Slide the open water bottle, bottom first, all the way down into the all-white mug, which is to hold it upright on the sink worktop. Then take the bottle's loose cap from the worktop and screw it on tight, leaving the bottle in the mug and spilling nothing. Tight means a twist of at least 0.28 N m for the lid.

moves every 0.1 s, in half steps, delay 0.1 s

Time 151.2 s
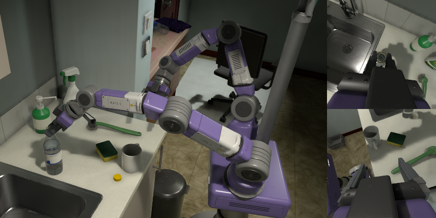C534 R505713552467568435411500545094e584627588 L415702493433574506508500600028e527658471

hold
L500500500500500500497
hold
hold
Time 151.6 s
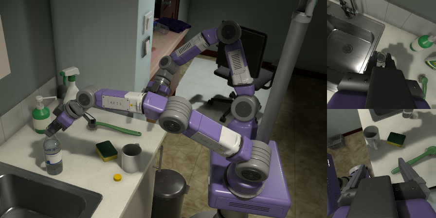C534 R505713552467568435411500545094e584627588 L415702493433574506508500600026e527658471

hold
hold
L505488502500498500500
L514474502500496500500
L526446504500494500500
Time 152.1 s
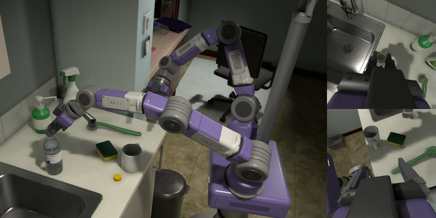C534 R505713552467568435411500545094e584627588 L416701493433574505508500600026e527657471

L537424505500492500500
L548414509501492502500
L553418509501492502500
L561428509500490500500
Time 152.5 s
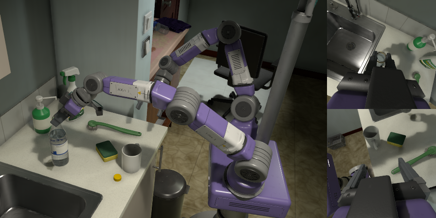C534 R505713552467568435411500545094e584627588 L423688495433574502503500600026e534647472

L573440510500490500500
L584456514501490502500
L590472514500490500500
L593486515500490500500
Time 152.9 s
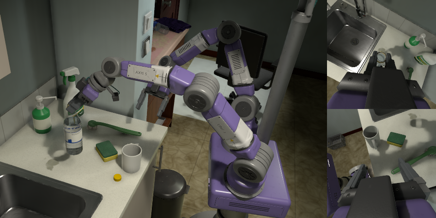C534 R505713552467568435411500545094e584627588 L438675497433574497495500600026e547633471

L594496514500490500500
L595500516500492500500
L595500516500492500500
L595500516500490500500
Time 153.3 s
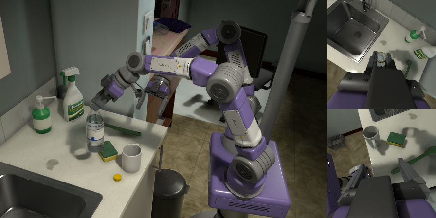C534 R505713552467568435411500545094e584627588 L458674500433574492489500599026e563623469

L593502517499490498500
L591500516499490498500
L585500514500490500500
L571500511
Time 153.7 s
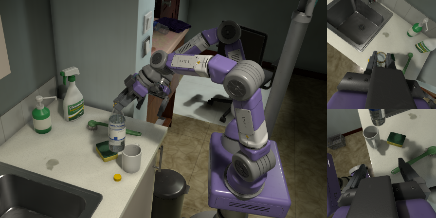C534 R505713552467568435411500545094e584627588 L478675503434574487482500598026e574618464

L553500509500496500500
L529498506500496500500
L515498504
hold
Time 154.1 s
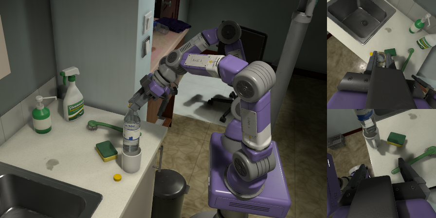C534 R505713552467568435411500545094e584627588 L490675505435574485477500597026e580617461

hold
hold
L500500500
L502502499
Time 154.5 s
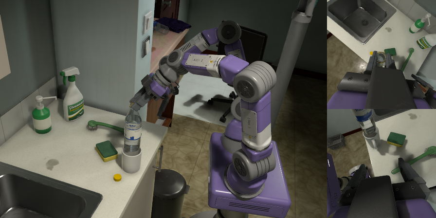C534 R505713552467568435411500545094e584627588 L491675505435574485477500597026e580616461

L503504497
L503506497
L502508499
L501510502
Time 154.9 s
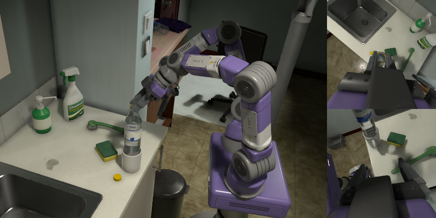C534 R505713552467568435411500545094e584627588 L491676504435574485477500597026e580616461

L500514500
L502516499
L502522499
L501530502
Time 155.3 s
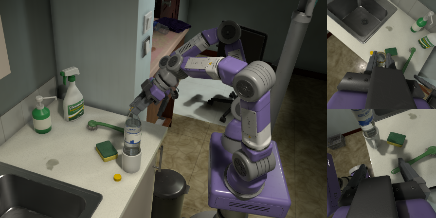C534 R505713552467568435411500545094e584627588 L491679504435574485477500597026e580617461

L501542502
L501548502
L500550500
L502546499
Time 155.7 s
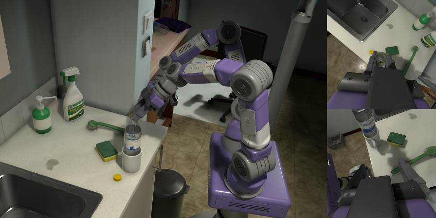C534 R505713552467568435411500545094e584627588 L491688505434574485477500597026e578617464

L502538499
L501528502
L502518504
L503510507
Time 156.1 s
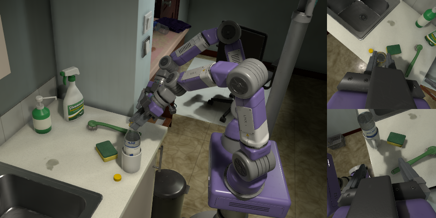C534 R505713552467568435411500545094e584627588 L491697505435574485477500597026e576618467

L506504513
L507502519
L508498523
L509498524
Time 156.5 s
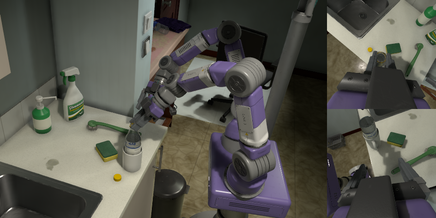C534 R505713552467568435411500545094e584627588 L491699507435574484477500597026e575618470

L508498523
L507498521
L505498515
L502500510
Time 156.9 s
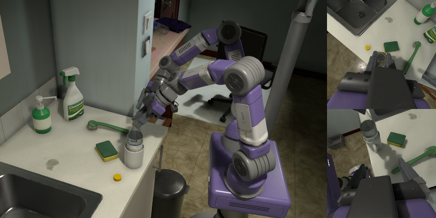C534 R505713552467568435411500545094e584627588 L493699512435574484477500597026e575618473

L501500502
L498502496
L498502492
L498502492
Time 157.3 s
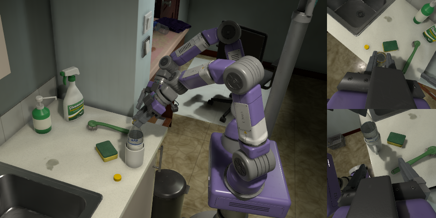C534 R505713552467568435411500545094e584627588 L493700513435574485477500597026e575618474

hold
hold
hold
L499502498500500500534
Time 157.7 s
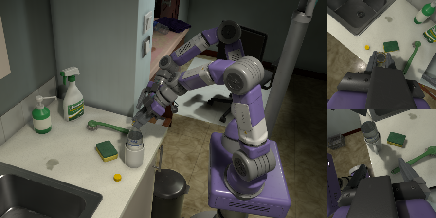C534 R505713552467568435411500545094e584627588 L493700512435574485477500597026e575618473

hold
hold
hold
hold
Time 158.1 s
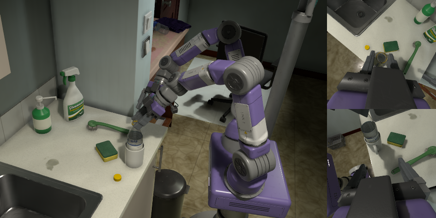C534 R505713552467568435411500545094e584627588 L493700512435574485477500597046e574618473

hold
hold
hold
L502488499501494497500
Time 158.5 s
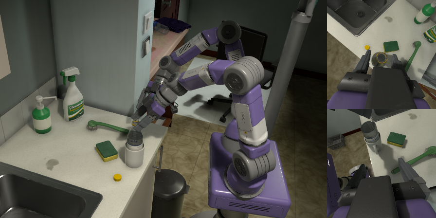C534 R505713552467568435411500545094e584627588 L493700512435574485477500597060e574618473

L501476497502486495500
L499458494504476489500
L499448487504468485500
L488456468506466484500
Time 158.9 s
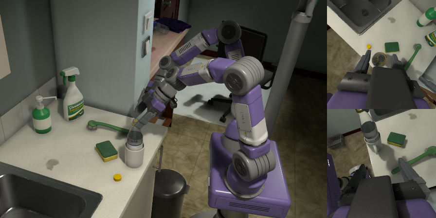C534 R505713552467568435411500545094e584627588 L493695511440577480468500595060e574618473

L475474450508466483500
L466490436509464485500
L464500435509464487500
L465504437509464487500
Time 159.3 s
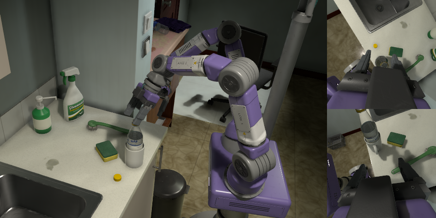C534 R505713552467568435411500545094e584627588 L488689501456585471445500583060e570620472

L465504437512466488500
L465510437512466488500
L465520439513464490500
L470536448514464492500
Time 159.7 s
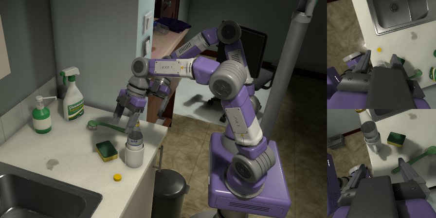C534 R505713552467568435411500545094e584627588 L481690488473591469425500566060e562623472

L476550458514466492500
L486562474514466492500
L492570488515464493500
L501574502515464495500
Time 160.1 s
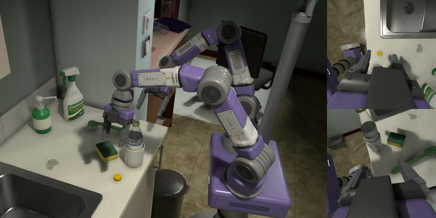C534 R505713552467568435411500545094e584627588 L476700479487595473410500544060e553629472

L507576510517466494500
L509576516518466496500
L510574517516466497500
L510574517517464499500
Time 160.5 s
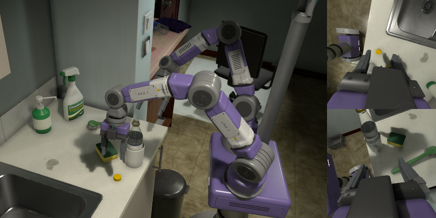C534 R505713552467568435411500545094e584627588 L476716480497598483402500519060e547634472

L508572518518464501500
L508572516516466501500
L508570516516470501500e479520492
L507562515512480501500e481518493
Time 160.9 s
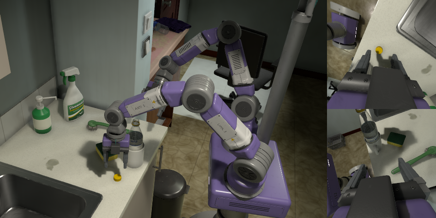C534 R505713552467568435411500545094e584627588 L478732484500600494400500493060e542638473

L505550511507490501500
L503532507503496501500
L503516505
L501504502
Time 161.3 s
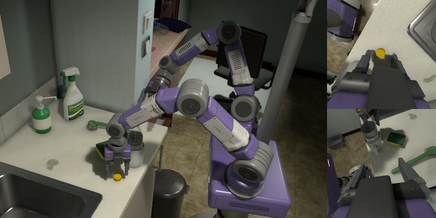C534 R505713552467568435411500545094e584627588 L479743486500600500402500482060e539641472

hold
hold
L499508503
L500518504
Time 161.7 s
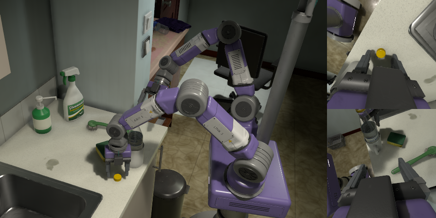C534 R505713552467568435411500545094e584627588 L480744487500600500402500482060e539641473

L501528506
L503532505
L502526504
L501514502
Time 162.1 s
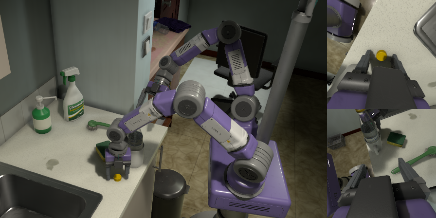C534 R505713552467568435411500545094e584627588 L480749488500600500402500482060e537644474

hold
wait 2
L499500498500500500465
hold
hold
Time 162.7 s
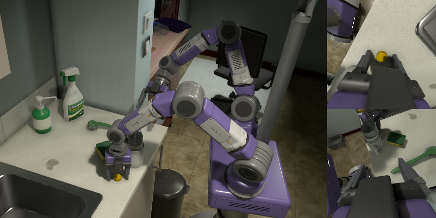C534 R505713552467568435411500545094e584627588 L480751488500600500402500482060e536644474

hold
hold
hold
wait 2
L500486500500498500500
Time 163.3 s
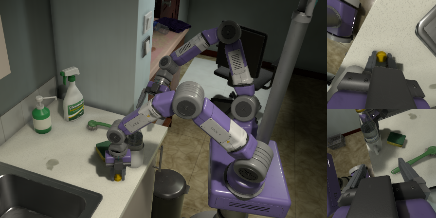C534 R505713552467568435411500545094e584627588 L480751488500600500402500482030e536645474

L500466500500494500500
L500436500500490500500
L500414500500486500500
R498502492498498501500 L500400500500484500500
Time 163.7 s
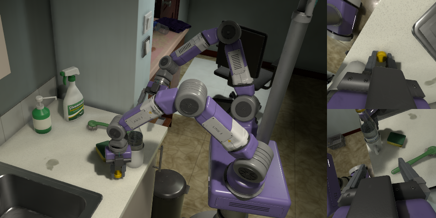C534 R505713552467568435411500545094e584627588 L480743488500600500402500478030e539641474

R495504480496498502500 L501396502499482498500
R489508466493496503500 L500394500499482498500
R486510451489494505500 L500394500499482498500
R485512443489494505500 L500394500500482500500
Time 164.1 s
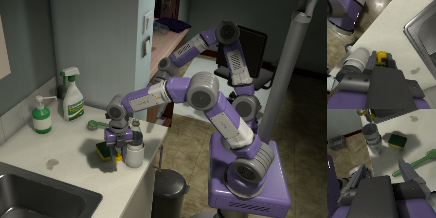C534 R504714548467566432410500543094e582629588 L480721488500600500406500466030e547633472

R483512439489494505500 L502396504500484500500
R483512439487494506500 L508398514500484500500
R481512440487494506500 L516406530499482498500
R482512442487494506500 L530430555499482498500
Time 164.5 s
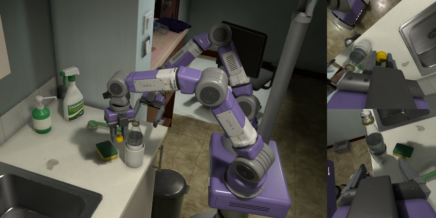C534 R500716535468559425408500539094e574633589 L480699489500600500411500454030e553629472

R483510439487492506500 L540458574500484500500
R483510439486492504500 L545484578500484500500
R483510439488494503500 L542502573500486500500
R485510443489494505500 L533512557500490500500
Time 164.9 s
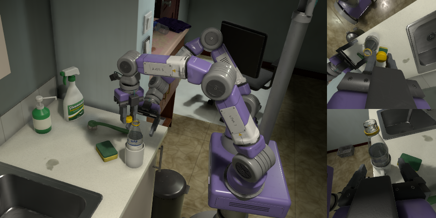C534 R496719522471550418406500534094e565639590 L488688503500600500418500443030e558626476

R487510447489494505500 L523512540500492500500
R488508455490496502500 L512510521
R491506467492496502500 L504506509
R493504481
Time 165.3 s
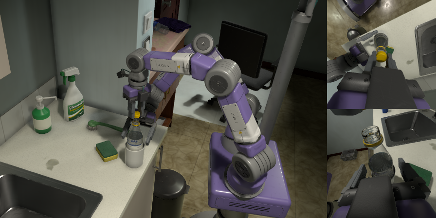C534 R493721511473543414405500530094e558646590 L494690512500600500421500438030e561625480

R496502491498500501500
L500500500
hold
hold
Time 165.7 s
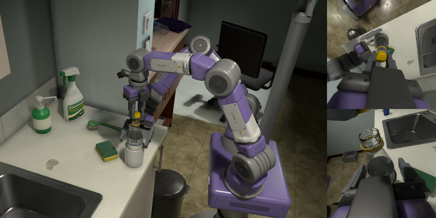C534 R492721508474541413404500529094e555648590 L494690513500600500421500438030e561625480

hold
hold
R500500500500500500497 L501508497507498506500
L503516497514498511500
L505516496517500514500
